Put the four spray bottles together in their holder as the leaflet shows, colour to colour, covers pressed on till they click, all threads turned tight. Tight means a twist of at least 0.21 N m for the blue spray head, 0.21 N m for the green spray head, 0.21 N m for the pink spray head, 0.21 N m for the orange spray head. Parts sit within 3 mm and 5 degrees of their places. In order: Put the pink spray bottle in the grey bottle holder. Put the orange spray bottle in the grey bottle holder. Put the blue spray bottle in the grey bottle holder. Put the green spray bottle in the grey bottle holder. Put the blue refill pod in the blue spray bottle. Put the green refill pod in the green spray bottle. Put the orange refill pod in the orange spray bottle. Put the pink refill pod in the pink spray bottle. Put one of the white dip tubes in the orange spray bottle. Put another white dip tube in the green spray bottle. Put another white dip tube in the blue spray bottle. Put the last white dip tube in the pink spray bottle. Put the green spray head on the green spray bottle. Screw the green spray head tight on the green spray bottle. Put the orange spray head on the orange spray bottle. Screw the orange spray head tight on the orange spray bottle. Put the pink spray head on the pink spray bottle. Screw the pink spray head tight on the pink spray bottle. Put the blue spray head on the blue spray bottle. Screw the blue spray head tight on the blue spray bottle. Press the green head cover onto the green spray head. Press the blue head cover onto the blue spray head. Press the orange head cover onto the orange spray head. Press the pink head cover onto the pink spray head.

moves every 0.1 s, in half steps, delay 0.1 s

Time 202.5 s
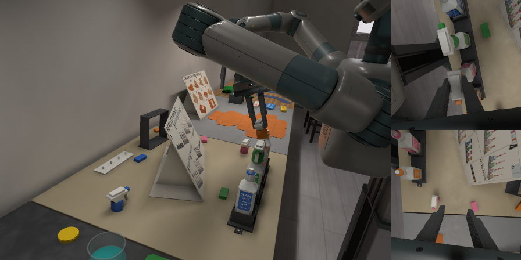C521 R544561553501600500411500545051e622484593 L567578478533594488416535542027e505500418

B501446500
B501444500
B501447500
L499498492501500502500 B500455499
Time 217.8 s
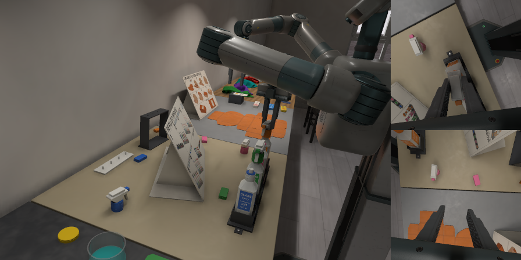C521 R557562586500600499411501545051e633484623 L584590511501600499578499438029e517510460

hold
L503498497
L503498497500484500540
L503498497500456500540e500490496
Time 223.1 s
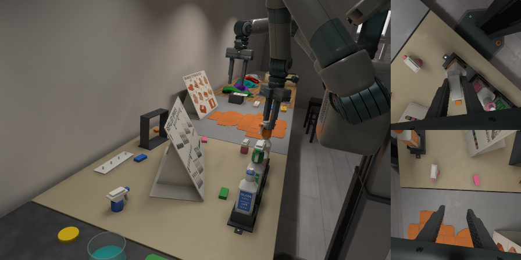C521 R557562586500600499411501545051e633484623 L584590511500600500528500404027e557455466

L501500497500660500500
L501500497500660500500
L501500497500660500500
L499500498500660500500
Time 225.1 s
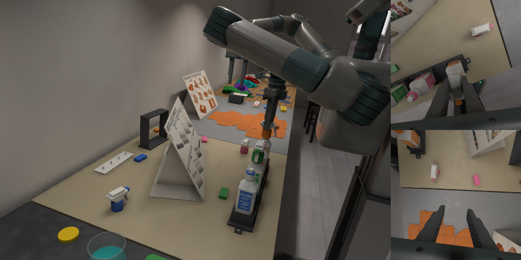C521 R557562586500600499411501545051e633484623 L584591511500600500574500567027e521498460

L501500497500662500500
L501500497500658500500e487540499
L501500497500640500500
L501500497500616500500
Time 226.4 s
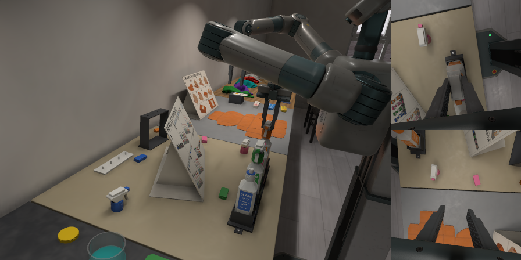C521 R557562586500600499411501545051e633484623 L584591511501600500592500460027e518507460

L502498495500492500518
hold
hold
L501500497
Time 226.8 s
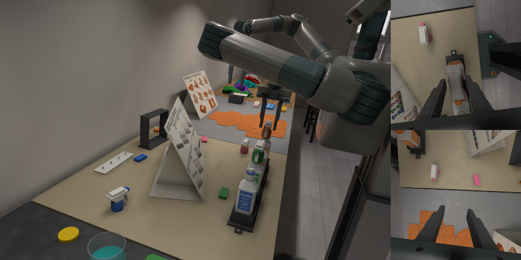C521 R557562586500600499411501545051e633484623 L584591511501600500593499464045e518507460

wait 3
L501498497
R501490497e496492500 L501490497e503486501
R501474497e496478500 L501474497e503472501
R501454497e496460500 L501456497e503454501
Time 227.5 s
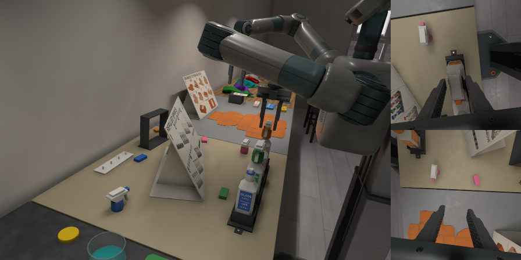C521 R557562586500600499411501545051e633483623 L584590511501600500593499464045e518505460

R503438497e497446499 L503438497e500444500
R503424497e497438499 L503426497e501434497
R503424497e497436497 L503424497e501434497
R500430496e495438498 L501432497e499438498
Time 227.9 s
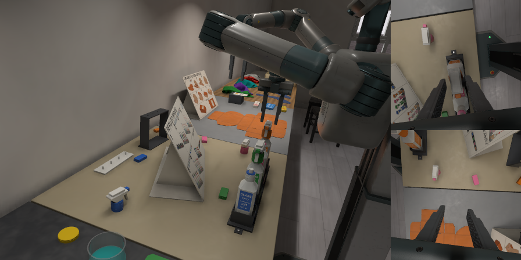C521 R557552586500600499411501545051e633474622 L584581511500600500593500464045e518495460

R500436496e495440498 L501436497e499442498
R500440496e496442500 L501442497e498446501
R501442497e496442500 L501442497e498446501
R501448497e494444502 L501448497e499450503
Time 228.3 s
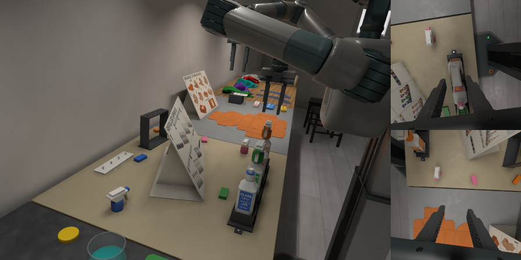C521 R557543586500600499411501545051e633464622 L584572511500600500593500464045e518486460

R503462497e494458502 L501462497e499462503
R503478497 Le498480501
hold
hold
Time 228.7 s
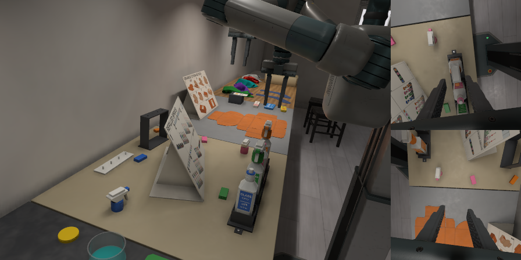C521 R557537586500600499411501545051e633459623 L584566511500600500593500464045e518481460

hold
hold
hold
R503506492500478500500 L477500473501482502500
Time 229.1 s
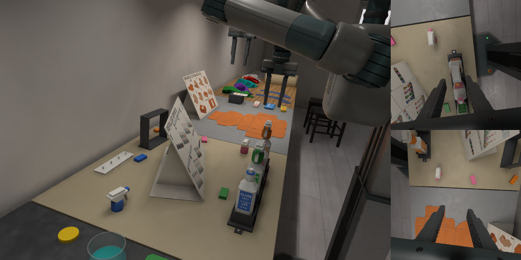C521 R557537586500600499411501545051e633459623 L584566511501600500593499464045e518481460

R505516487500452500500 L452504449500464500500
R509530481500420500500 L417508418500442500500
R509538476500398500500e486534513 L394512395500426500500e453508335
R511544474500384500500e484536513 L379514380500416500500e459510309
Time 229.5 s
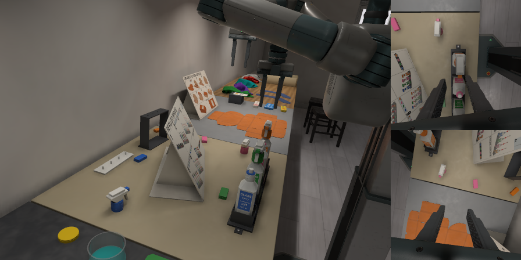C521 R558541585501600499401501514051e632462624 L574567502500600500599500487045e513482445

R512548473500378500500e484536513 L375514375498410501500e471512295
R514548472501376502500 L374514373498410501500e484518289
R515550474501374502500 L374514373498408501500e500522287
R515548474500374500500 L373516371498408501500e516524289
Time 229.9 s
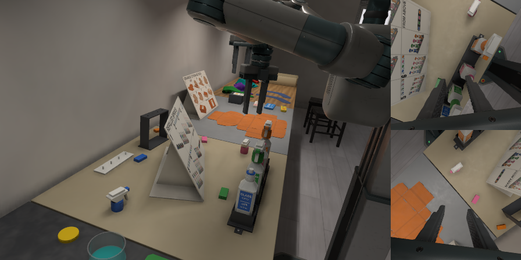C521 R559549581500600500413500451051e630468626 L554570483501600500594499534045e509484413

R514550472500374500500 L371516372499408503503
R512548473500374500500 L371516370499408503500
R514550472500374500500 L371516370498408501500
R513550475500374500500e479536507 L371516372498408501500e558534340
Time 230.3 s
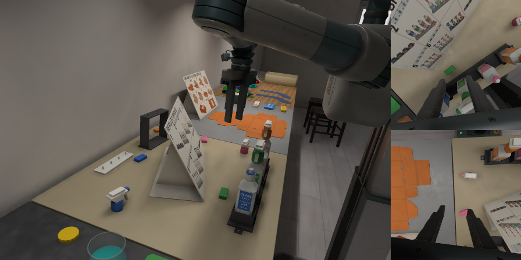C521 R561556577500600500462501408051e627474628 L534572464501600500566499575048e515489382

R515550474500374500500e480532504 L371514372498408501500e561530358
R513550475500372500500e480530504 L371514372498410501500e563528377
R515550474498372501500e480534504 L370514373499410503500e561528393
R513548475498372501500e479534502 L369516376499408503500e554528414
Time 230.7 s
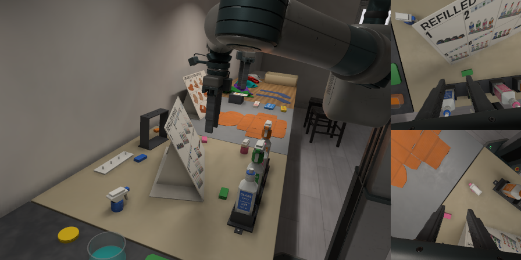C521 R563564573500600501528501404051e624479629 L514575444501600500524499597048e525494361

R513548475500374500500e477534503 L365516382499408503500e544524435
R514550477500374500500e477534501 L357516394498408501500e525518463
R515550474500374500500e476532499 L347514411498408501500
R514550477500374500500e475530498 L336514437498410501500
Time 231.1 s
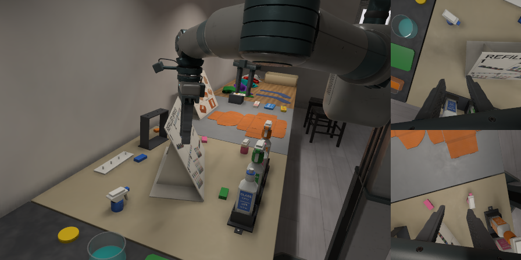C521 R565572569500600501582500442051e621484629 L493577427501600501475500597048e530497352

R514550477500374500500e475530498 L329514460496414502503
R514550477499374498500e476528499 L324520486497420503500
R514550477499372498500e472532497 L328534504497426503500
R514550477500372500500e475532498 L347566513499436503500
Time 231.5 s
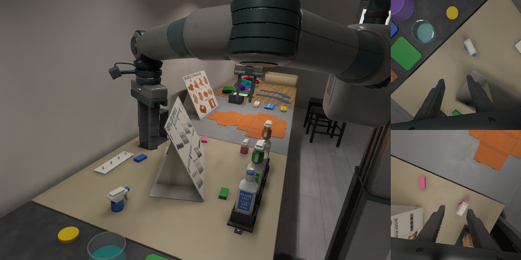C521 R566580566500600500600500506051e618488629 L466581422502600500436501577051e523498362

R516550476500372500500e474528496 L374600517499448503500
R516550476500374500500e470526491 L414632513500464504500
R515550474500374500500e471524493 L450648510500480504500
R515550474500374500500e467526488 L477638508
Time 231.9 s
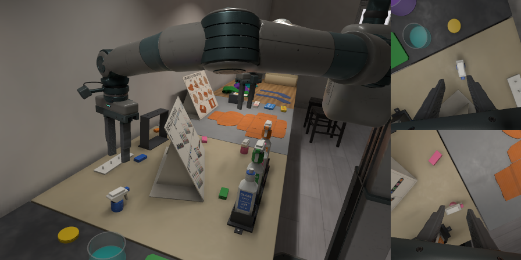C521 R568588562500600500574500567051e614492628 L450598423502600500419502559051e515506375

R517548473500374500500e470524491 L492614508
R516548476500374500500e469522489 L499574509
R516550476500374500500e465524484
R514550477500374500500e465524484
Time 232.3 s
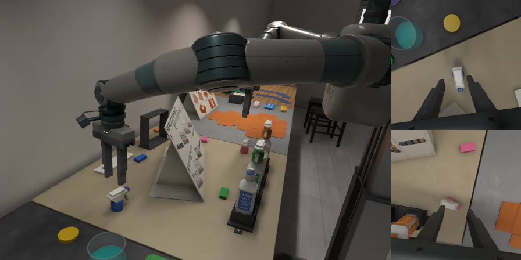C521 R570596558500600500517500599051e609495626 L448613424501600500419501558051e514514379

R516550476500374500500e465520484
R514550477500372500500e461516480
R514550477500374500500
R514554477500376500500
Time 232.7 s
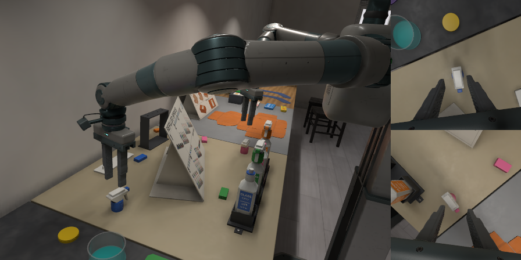C521 R572604554500600500452500588051e603498623 L448613424501600500419501558051e514514379

R514560477500384500500
R512568482500408500500
R508572488500440500500
R507556495500468500500
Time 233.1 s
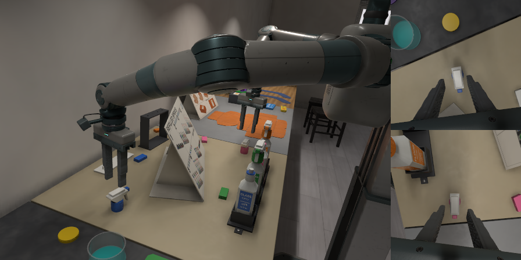C521 R573614551500600500414500551051e598503620 L448614424501600500419501558051e514514379

hold
hold
hold
hold
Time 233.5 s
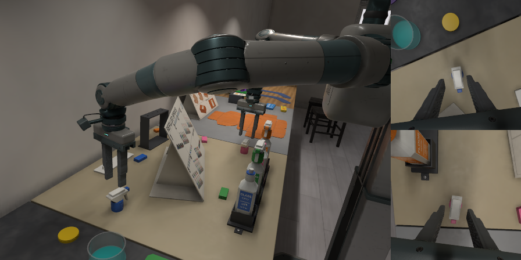C521 R574618551500600500411500546051e597506620 L448613424501600500419501558051e514514379

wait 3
L503496503
hold
L503496503
hold
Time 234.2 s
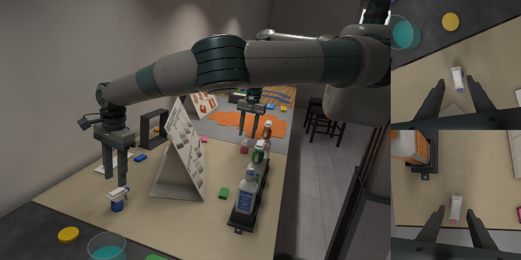C521 R573618551500600500411500546051e597507620 L448613425501600500419501558051e514514379

hold
R502524499e491514493 L503498501e499504507
R500550500e487532490 Le497506508
R502570499
R502570499
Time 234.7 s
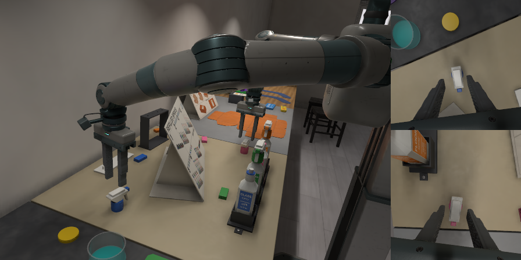C521 R573624551500600500411500546051e595510619 L448614425501600500419500558051e514514379

R502550499
R503528501
hold
hold
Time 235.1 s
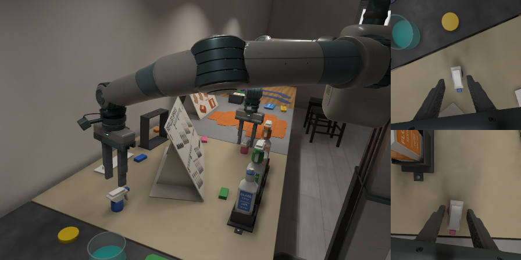C521 R573630551500600500411500546051e594515618 L448613425501600500419501558051e514514379

hold
R503500501499500503460
R503500501500500500460
R504498500500500500460
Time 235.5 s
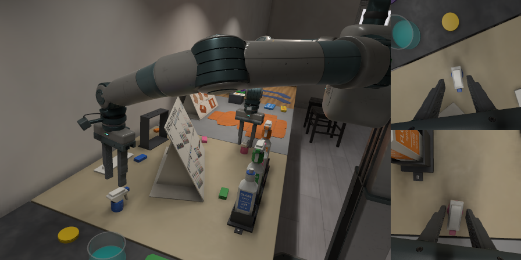C521 R573630551500600500411500546027e595515618 L448614425501600500419501558051e514514379

R503498501500500500490
R502498499500500500490
R502498499500500500490
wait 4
R502470499
R499436494
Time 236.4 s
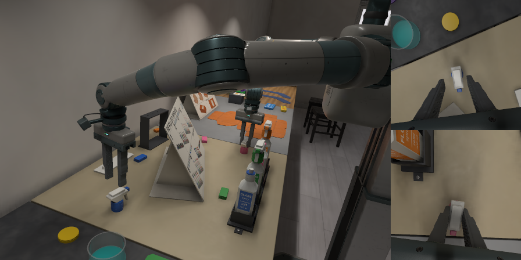C521 R573630551500600500411500546027e594515618 L448613425501600500419501558051e514514379

R492400475499500498500
R482378453498498494500e470408476
R471372427495498489500e447402453
R462374405494498485500
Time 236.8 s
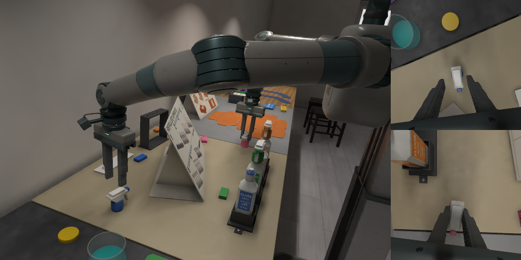C521 R571616547501600499411501546027e591503616 L449613425501600500419501558051e514514379

R456378393493500483500
R453382385493500483500
R453382385493500483500
R458384381493500483500e437438414
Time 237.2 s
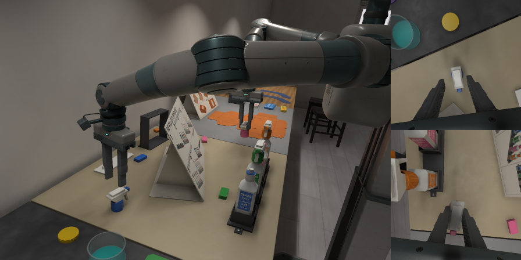C521 R564597531510599496411510545027e580490604 L448614425501600500419501558051e514514379

R470390374490500482500e440446410
R484398366490500482500
R510414356490498481500
R532432351491498480500
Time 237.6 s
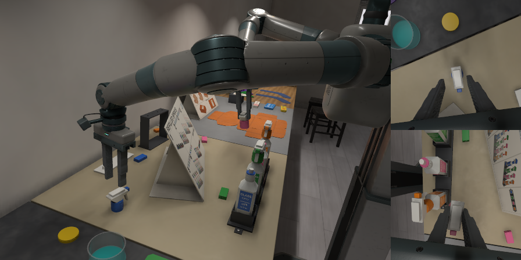C521 R559581512519598493413520545027e571482590 L448614425501600500419501558051e514514379

R552454352491498480500e439496393
R559474359492500482500e443508398
R552506393494500485500e454522418
R537530430
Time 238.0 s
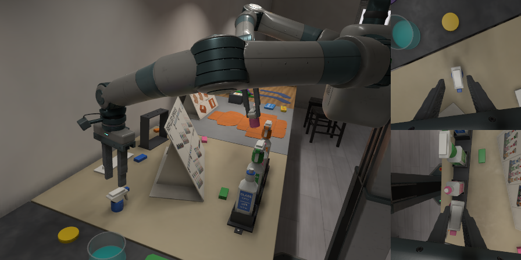C521 R565574489529595489415531543027e562482574 L448614425501600500419501558051e514514379

R523534466496500495500
hold
R506510498
hold
